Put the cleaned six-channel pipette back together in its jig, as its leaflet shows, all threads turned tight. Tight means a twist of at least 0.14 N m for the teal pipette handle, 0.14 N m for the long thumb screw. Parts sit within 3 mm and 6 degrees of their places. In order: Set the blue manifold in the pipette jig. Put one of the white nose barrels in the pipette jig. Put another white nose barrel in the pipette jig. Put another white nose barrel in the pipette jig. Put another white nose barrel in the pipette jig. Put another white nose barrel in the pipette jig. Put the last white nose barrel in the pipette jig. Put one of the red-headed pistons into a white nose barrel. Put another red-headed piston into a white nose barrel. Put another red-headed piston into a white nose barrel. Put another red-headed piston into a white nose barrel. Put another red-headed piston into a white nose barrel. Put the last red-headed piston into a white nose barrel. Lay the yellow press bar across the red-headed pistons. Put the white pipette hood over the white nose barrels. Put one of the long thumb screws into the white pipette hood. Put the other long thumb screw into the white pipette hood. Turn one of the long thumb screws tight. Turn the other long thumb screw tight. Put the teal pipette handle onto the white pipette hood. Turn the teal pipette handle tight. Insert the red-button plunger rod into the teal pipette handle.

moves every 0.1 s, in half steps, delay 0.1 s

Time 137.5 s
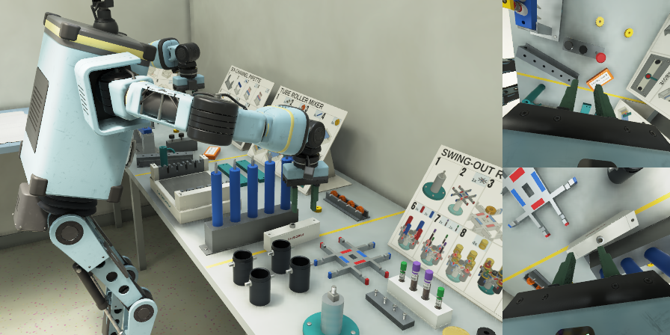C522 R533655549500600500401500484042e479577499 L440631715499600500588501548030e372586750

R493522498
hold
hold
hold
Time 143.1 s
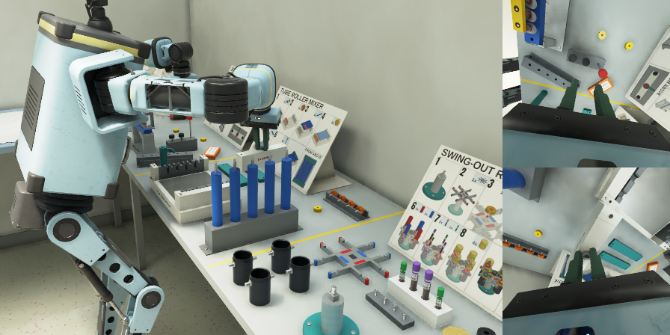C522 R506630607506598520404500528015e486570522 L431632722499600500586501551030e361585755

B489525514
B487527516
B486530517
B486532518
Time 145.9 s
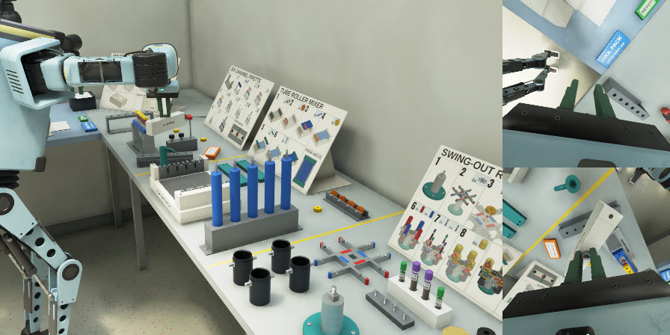C522 R421630690499598521400500496015e430570602 L313631775499600500565501576030e237585784

hold
hold
hold
hold
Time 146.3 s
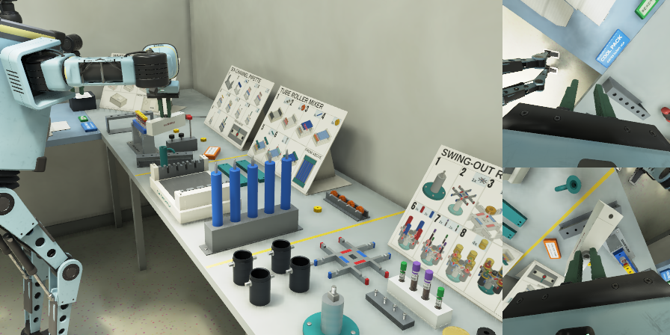C522 R421630690499598521400500496015e430570602 L313631775499600500565501576030e237585784

hold
R497480505500496500500
R491464513500488500500
R480466531498472499500
R471478550495458497500
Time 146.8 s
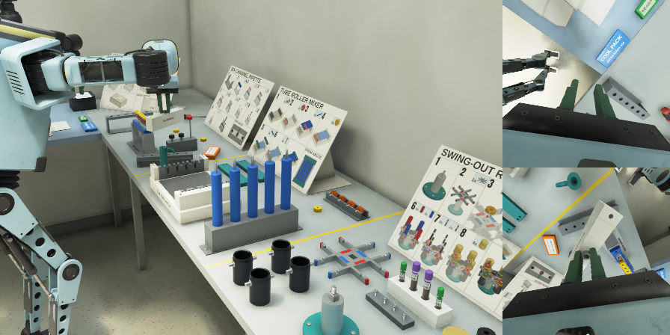C522 R419624693497598520401500486015e430568606 L313631775499600500565501576030e237585784

R463484565496446499500
R456484571498438499500
R454482572500436500500e497484588
R456484571500436500500
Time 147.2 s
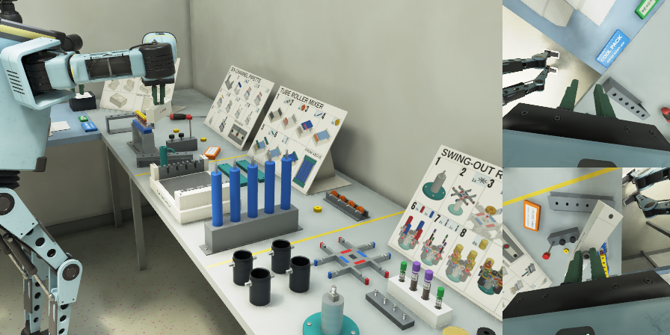C522 R410621708490598515417500444015e431565625 L313631775499600500565501576030e237585784

R456484571501436502500
R456486569501438502500
R464490561502446501500
R472498546503456503500
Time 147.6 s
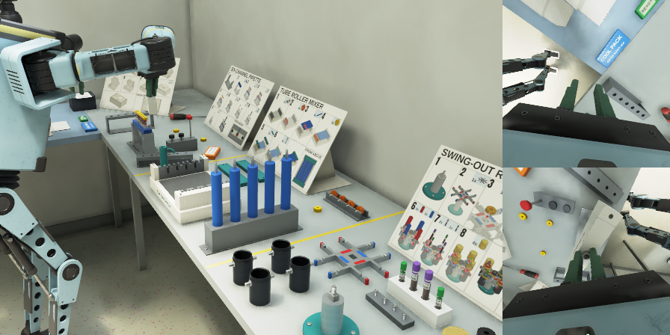C522 R401618723484598509450500413015e428565643 L313632775499600500565501576030e237585784

R483514528502472501500
R491524513502488501500
R497520505
hold
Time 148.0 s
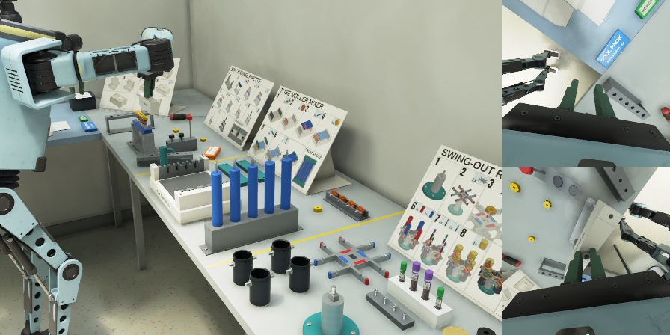C522 R398621727481598508462500407015e426568648 L313631775499600500565501576030e237585784

hold
hold
R483502507
R465508515500498500500
R458512519
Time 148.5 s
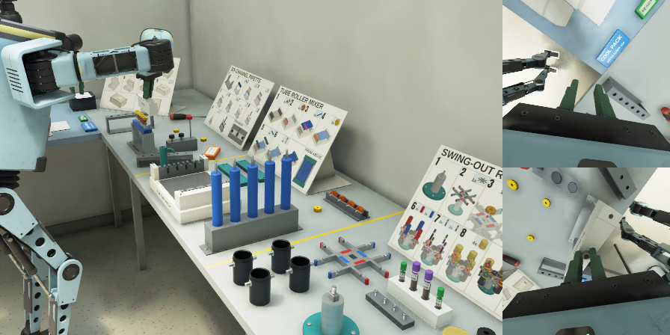C522 R395622728481598508463501407015e426568650 L313631775499600500565501576030e237585784

R461516518e489498526
R478522509
R492524502
R500530500
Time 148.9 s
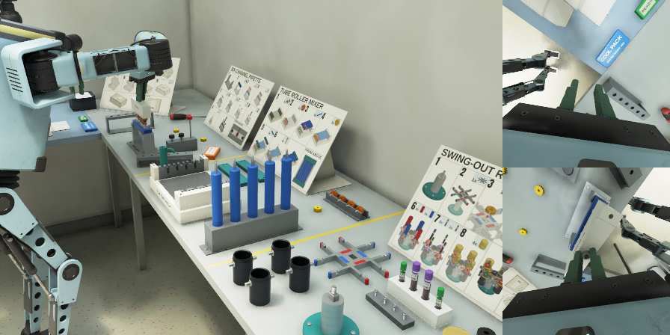C522 R389627731481598508463500407015e424569654 L313631775499600500565501576030e237585784

R500534500
R500532500
R500528500
R500516500
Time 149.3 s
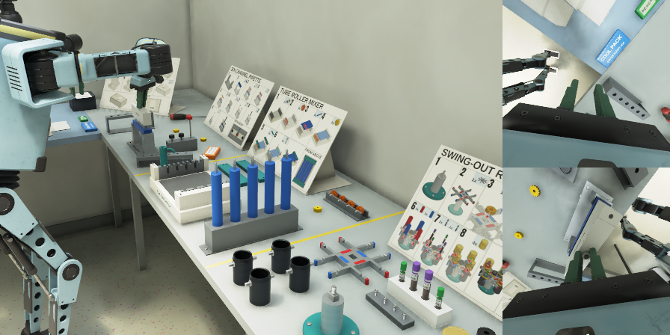C522 R389634731481598508463500407015e424573654 L313631775499600500565501576030e237585784

hold
hold
R499504498498500501500
R501508498
R499510498
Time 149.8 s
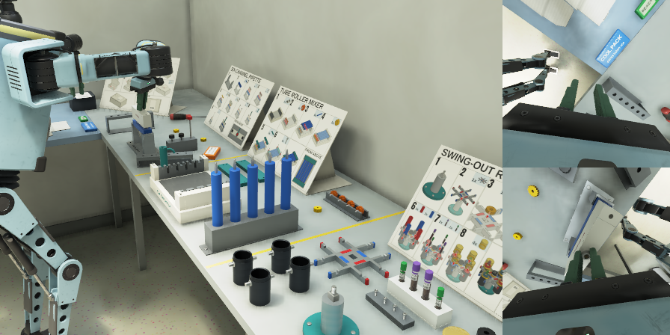C522 R389635730481598507463500407015e424573654 L313631775499600500565501576030e237585784

R499510498
R499512498
R500510500
hold
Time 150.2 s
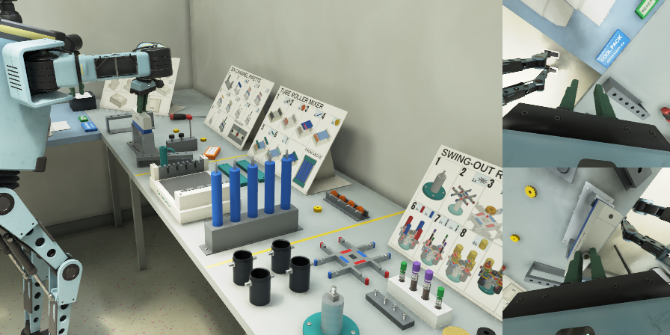C522 R389637730481598507463500407015e424574654 L313631775499600500565501576030e237585784

hold
hold
R501500502
hold
hold
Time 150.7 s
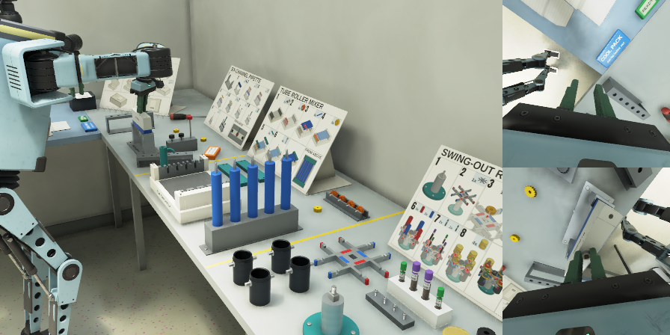C522 R389637730481598507463500407015e424574654 L313632775499600500565501576030e237585784

hold
R499500498500500500515
hold
hold
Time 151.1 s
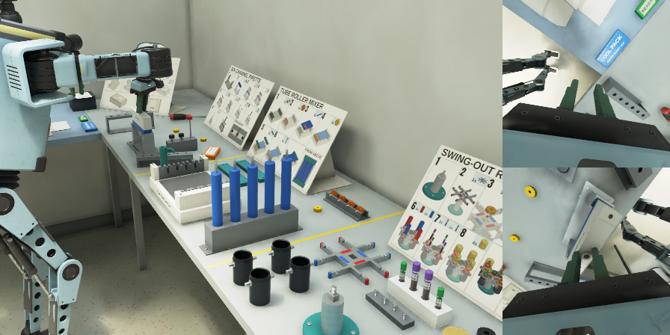C522 R389637730481598507463500407030e424574654 L313631775499600500565501576030e237585784

hold
hold
R502488499
R502470499
R510456499499492498500
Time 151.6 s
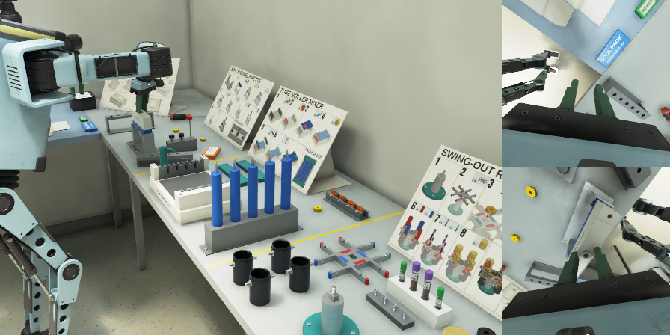C522 R389634730481598507463500407030e424573654 L313631775499600500565501576030e237585784

R522456496500482494504
R540478493502468491500
R557510488503456489500
R568532484502446487500
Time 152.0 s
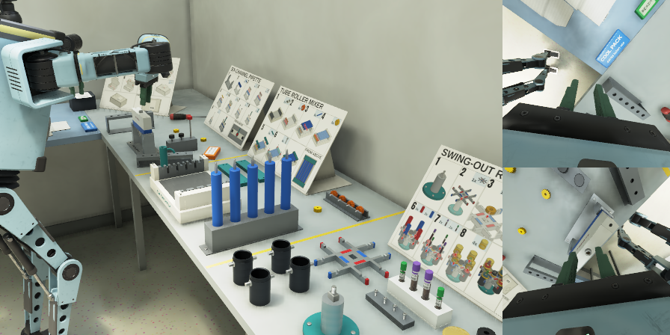C522 R398629729486599505485503401034e425571652 L313631775499600500565501576030e237585784

R574540481502442485500
R574544483499440484500
R572544483499440484500
R560554485499450488500e502514493
